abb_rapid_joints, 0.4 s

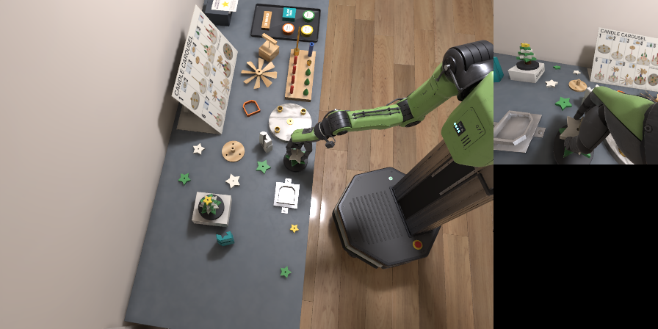R joints -1 8 111 -68 47, 506 -193 878, 23 32 -92, 81 -59 0, 23, tips 15 20 124, 15 70 126, 6 45 63, -10 43 56. Torso joints 778. Base. Camera 761 309 2164, -5 -37 -93, -97 23 -4
MoveAbsJ [-1.4,7.7,111.2,-67.5,46.9], vmax, fine, tool0;
g_MoveTo 22.5;
Set_thumb [15.4,19.9,124.3];
Set_index [14.8,70.2,125.6];
Set_middle [6.5,44.7,63.0];
Set_ring [-9.9,42.6,56.5];
Set_torso [778.3];
Set_base [0.0,0.0,0.0];

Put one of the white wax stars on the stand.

MoveAbsJ [-2.0,7.5,108.7,-64.4,46.7], vmax, fine, tool0;
g_MoveTo 7.0;
Set_thumb [15.6,26.7,123.2];
Set_index [15.7,62.6,124.3];
Set_middle [6.5,44.5,63.1];
Set_ring [-9.9,42.5,56.5];
